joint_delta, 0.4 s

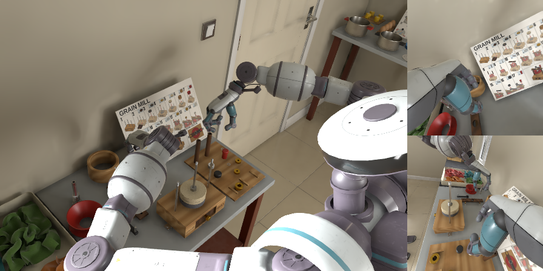R joints 93 63 -77 92 117 -66 -36, 677 -300 1002, -26 14 -95, 48 88 0, 22, tips 24 28 134, 25 87 136, 9 54 93. L joints 85 31 -74 102 27 -75 76, 795 -2 962, 16 -12 -98, -99 -7 -15, 43, tips 21 -25 154, 30 -88 155, 6 -89 155. Torso joints 496. Base. Camera -22 675 1992, 47 -59 -65, -72 -69 11

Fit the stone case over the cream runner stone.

R500500500500500499500501t500500500i500500500m500500500 L492487483410467578464480t501484497i500511498m500507498 B500500500
